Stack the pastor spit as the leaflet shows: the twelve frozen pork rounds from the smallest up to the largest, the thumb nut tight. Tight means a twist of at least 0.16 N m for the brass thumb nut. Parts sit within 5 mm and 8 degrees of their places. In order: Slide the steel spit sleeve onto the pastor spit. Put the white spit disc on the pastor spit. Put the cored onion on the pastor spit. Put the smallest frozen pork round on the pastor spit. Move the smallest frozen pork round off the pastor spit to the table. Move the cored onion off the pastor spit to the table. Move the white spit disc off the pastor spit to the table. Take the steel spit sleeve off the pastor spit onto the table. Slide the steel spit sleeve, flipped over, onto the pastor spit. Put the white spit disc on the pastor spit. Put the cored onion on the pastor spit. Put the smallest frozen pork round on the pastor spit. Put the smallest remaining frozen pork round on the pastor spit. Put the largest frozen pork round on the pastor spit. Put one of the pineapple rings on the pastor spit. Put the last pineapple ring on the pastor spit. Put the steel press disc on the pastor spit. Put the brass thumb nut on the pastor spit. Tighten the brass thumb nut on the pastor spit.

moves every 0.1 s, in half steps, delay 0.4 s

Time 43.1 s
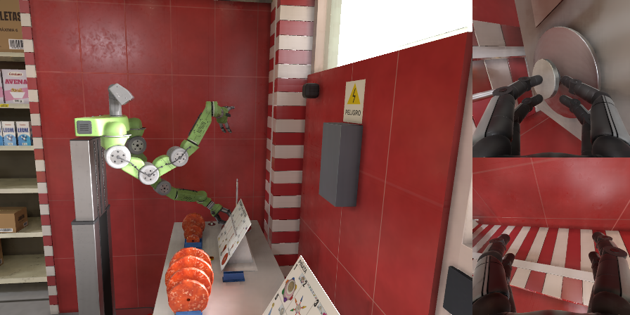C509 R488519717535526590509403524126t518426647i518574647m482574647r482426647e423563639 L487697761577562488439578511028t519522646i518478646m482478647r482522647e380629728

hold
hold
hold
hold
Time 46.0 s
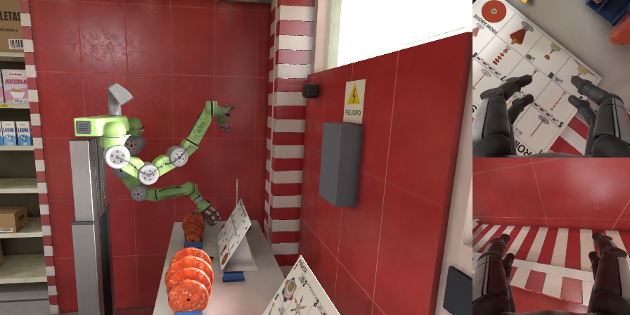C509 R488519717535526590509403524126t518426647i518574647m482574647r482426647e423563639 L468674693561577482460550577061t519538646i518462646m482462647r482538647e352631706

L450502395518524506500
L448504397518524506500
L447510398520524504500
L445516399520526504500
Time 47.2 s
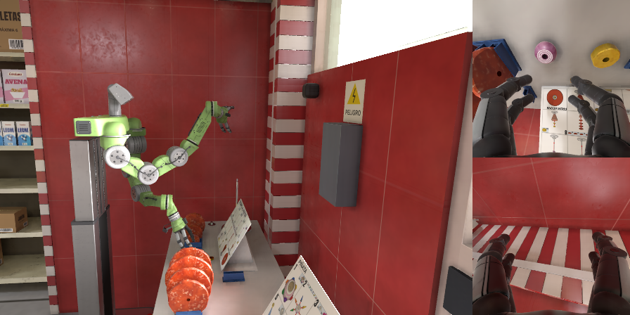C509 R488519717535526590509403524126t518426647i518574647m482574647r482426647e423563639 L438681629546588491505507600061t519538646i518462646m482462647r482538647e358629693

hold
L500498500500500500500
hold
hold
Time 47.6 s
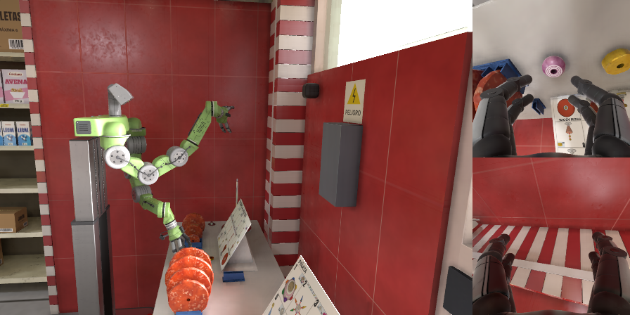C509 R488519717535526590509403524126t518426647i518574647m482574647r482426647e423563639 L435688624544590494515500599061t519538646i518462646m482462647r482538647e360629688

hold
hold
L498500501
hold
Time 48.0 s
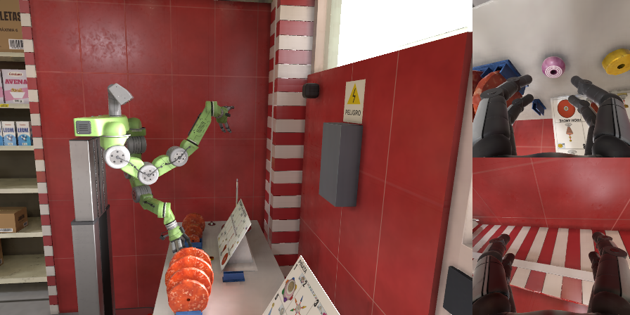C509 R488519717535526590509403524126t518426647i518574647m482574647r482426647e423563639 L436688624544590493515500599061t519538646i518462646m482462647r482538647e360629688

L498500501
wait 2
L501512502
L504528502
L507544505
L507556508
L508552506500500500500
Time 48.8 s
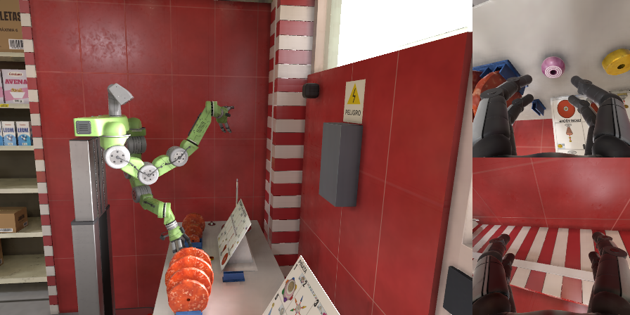C509 R488519717535526590509403524126t518426647i518574647m482574647r482426647e423563639 L436689624544590493515500599061t519538646i518462646m482462647r482538647e360629689

L507542502
L506530498
L502524499t500497500i500503500m500503500r500497500
L502518499t500495500i500505500m500505500r500495500
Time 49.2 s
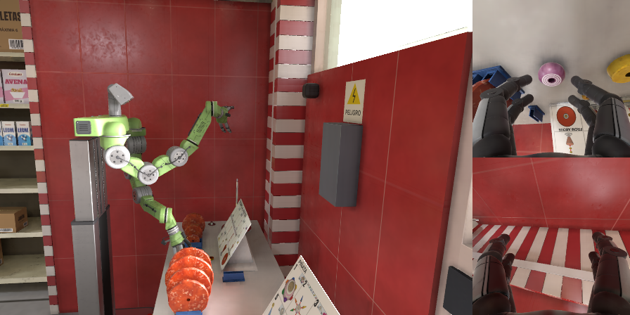C509 R488519717535526590509403524126t518426647i518574647m482574647r482426647e423563639 L437698625544590494515500599061t519538646i518462646m482462647r482538647e361630688

L501512502t500495500m500505500r500495500
Lt500495500i500505500m500505500r500495500
Lt500495500m500505500r500495500
L498506501t500495500m500505500r500495500
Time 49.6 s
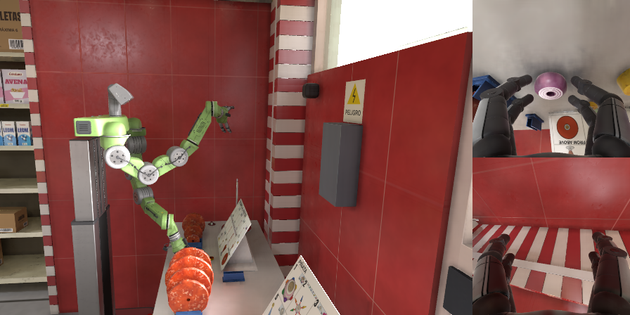C509 R488519717535526590509403524126t518426647i518574647m482574647r482426647e423563639 L439705625543590494515500599060t519538646i518462646m482462647r482538647e363631686

Lt500495500i500505501m500506500r500495500
Lt500495500m500506500r500495500
Lt500495500i500505500m500506500r500495500
Lt500501500i500505500m500501499r500499500
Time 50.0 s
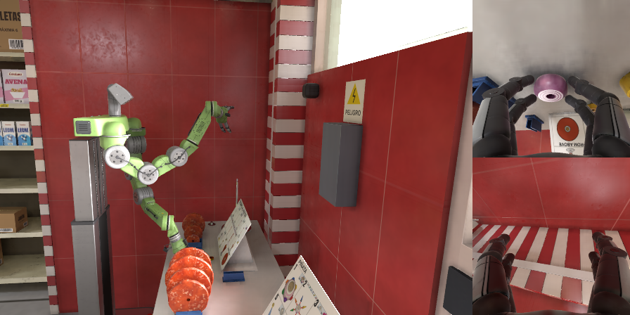C509 R488519717535526590509403524126t518426647i518574647m482574647r482426647e423563639 L439706625544590493515500599051t518533646i518466646m482468647r482532647e363631686

Lt500501500i500505500
L495498504i500505500
L497488505i500501500r500498499
L498478501t500495499i500504499m500506499r500493498
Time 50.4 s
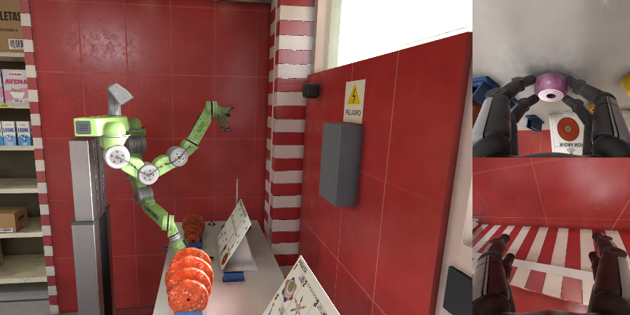C509 R488519717535526590509403524126t518426647i518574647m482574647r482426647e423563639 L440706625543590493515501599044t518529647i518468647m482472647r482527647e364631686

L499474498t500491498i500509498m500511498r500487497
L497484500t500490497i500514496m500515496r500485496
Lt500491498
Lt500492498m500515496
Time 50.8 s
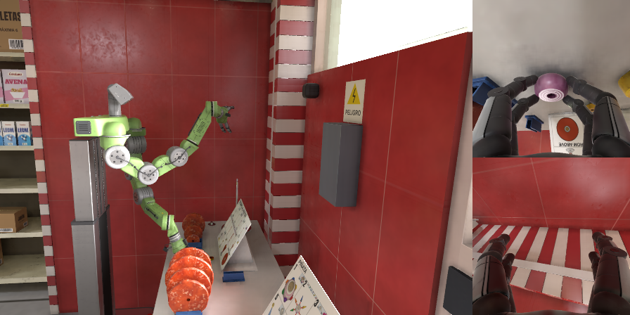C509 R488519717535526590509403524126t518426647i518574647m482574647r482426647e423563639 L439706625543590493515500599043t518530647i518471647m482471647r482528647e363631686

hold
L498496501
L500486503
L502474509
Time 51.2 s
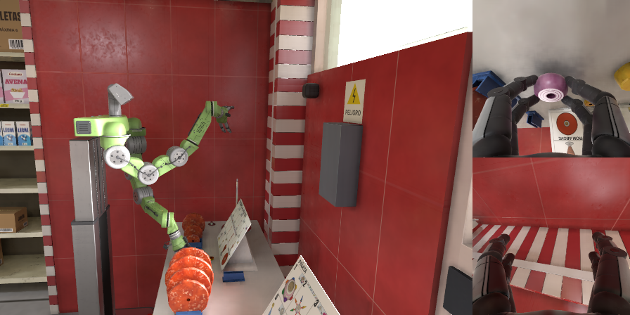C509 R488519717535526590509403524126t518426647i518574647m482574647r482426647e423563639 L439702625543590493515500599039t518527646i518472646m482473646r482526646e363631687

L510454523
L517436541
L524422553
L528418560
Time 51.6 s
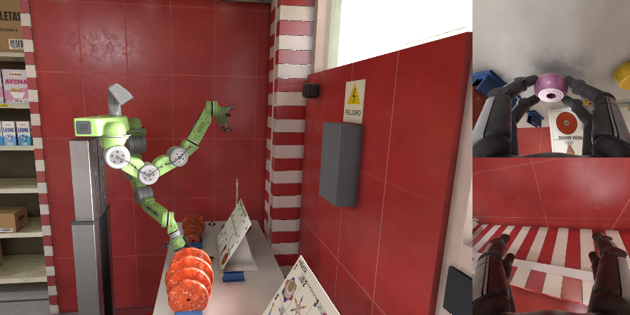C509 R488519717535526590509403524126t518426647i518574647m482574647r482426647e423563639 L439701625543590493515500599039t519528646i518472646m482473646r482526646e363630687

L530418566
L532420568
L533422569
L533424569503496500500
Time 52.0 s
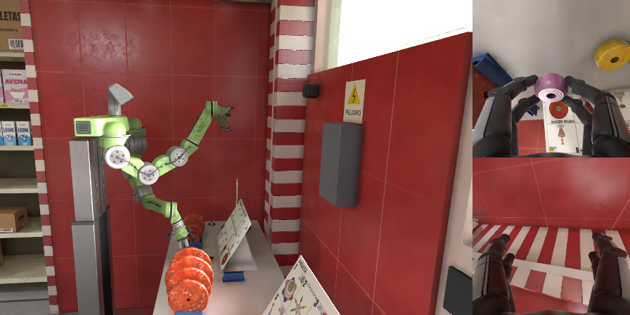C509 R488519717535526590509403524126t518426647i518574647m482574647r482426647e423563639 L443688633543590493515500599039t519528646i518472646m482473646r482526646e361629691

L534424571
L534424574500494500500
L535426575500494500500
L535430575501492502500
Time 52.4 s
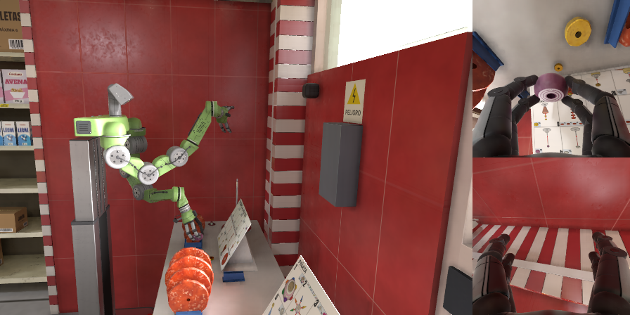C509 R488519717535526590509403524126t518426647i518574647m482574647r482426647e423563639 L449673645543590493515501599039t519528646i518472646m482473646r482526646e360626696

L537432577501492502500
L535434578501492502500
L535434578502490499500
L536436579502488499500
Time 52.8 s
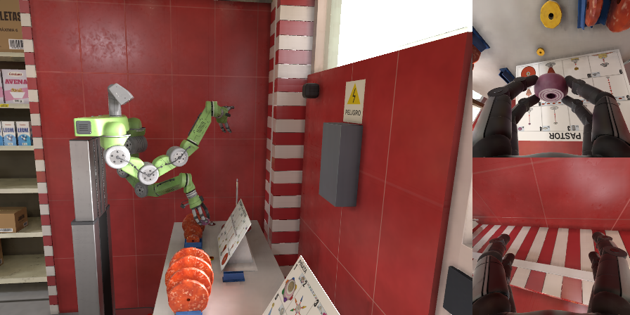C509 R488519717535526590509403524126t518426647i518574647m482574647r482426647e423563639 L457656663543590494512501599039t519528646i518472646m482473646r482526646e363623698

L536438579501488502500
L538440581501490502500
L539442582500488500500
L539446582500488500500
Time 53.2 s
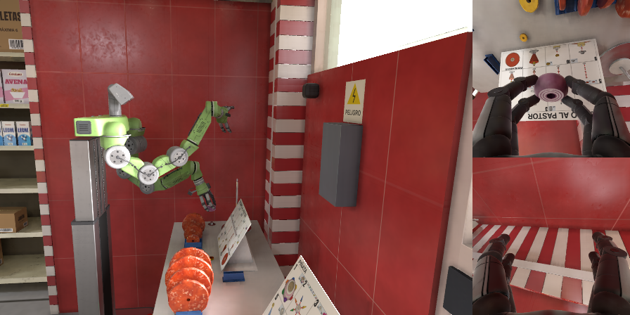C509 R488519717535526590509403524126t518426647i518574647m482574647r482426647e423563639 L464643678543590496506501600039t519528646i518472646m482473646r482526646e370617699

L539446582502488499500
L539450585503486500500
L539452588500486500500
L540456587500486500500
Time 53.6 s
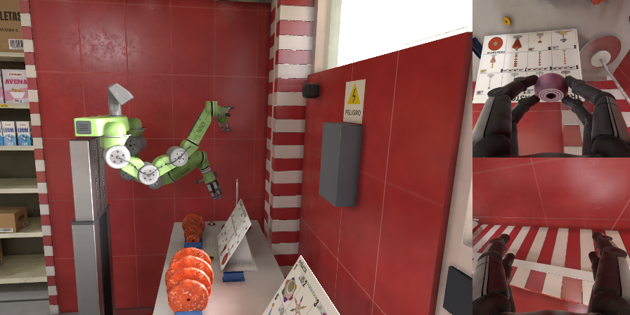C509 R488519717535526590509403524126t518426647i518574647m482574647r482426647e423563639 L474629698542591500497501600039t519528646i518472646m482473646r482526646e380610703

L541460588502486499500
L541462588502484499500
L539468585500484500500
L539474582502486499500
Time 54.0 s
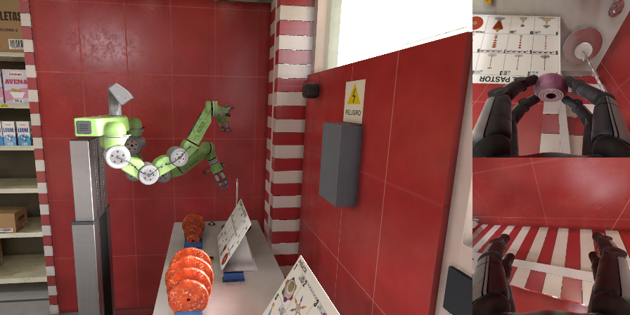C509 R488519717535526590509403524126t518426647i518574647m482574647r482426647e423563639 L483619716542591504488501599039t519528646i518472646m482473646r482526646e391601709

L538480581502486499500
L538486578502486499500
L534494571502486499500
L527502559502488499500
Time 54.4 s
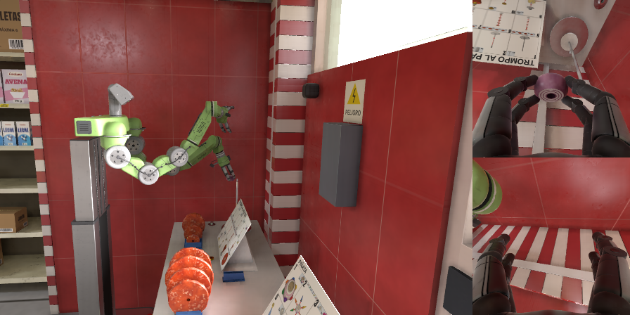C509 R488519717535526590509403524126t518426647i518574647m482574647r482426647e423563639 L492612736540591508477501597039t519528646i518472646m482473646r482526646e401592717

L517506538502492499500
L508508519
L503504503502498499500
L497500497t500495499i500508498m500510497r500490497
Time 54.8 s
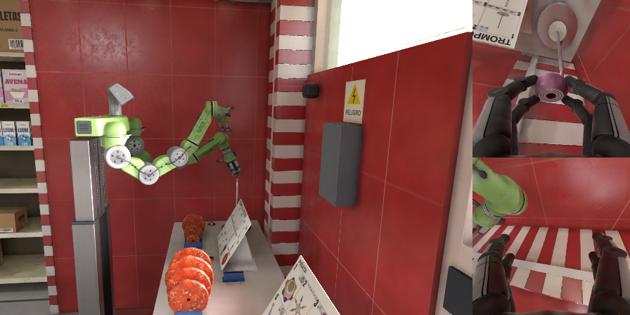C509 R488519717535526590509403524126t518426647i518574647m482574647r482426647e423563639 L501609753538592512467501595039t519528646i518472646m482473646r482526646e409584725

hold
hold
Li500509498
Lt500493498i500511498m500512497r500488497
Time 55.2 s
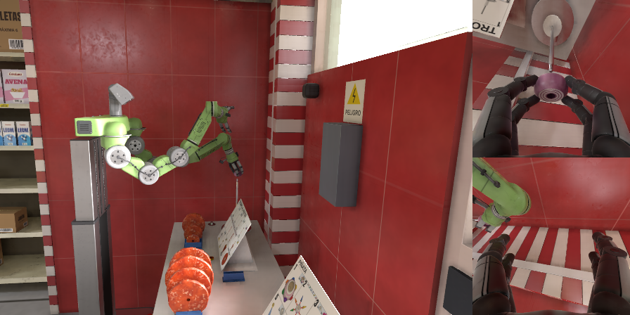C509 R488519717535526590509403524126t518426647i518574647m482574647r482426647e423563639 L504611760538592514464501593039t519528646i518472646m482473646r482526646e412582728

Lt500492498i500512497m500513496r500486496
L496498495i501513497m501514496
hold
hold
Lt499495499i501508498m501509498r501490498
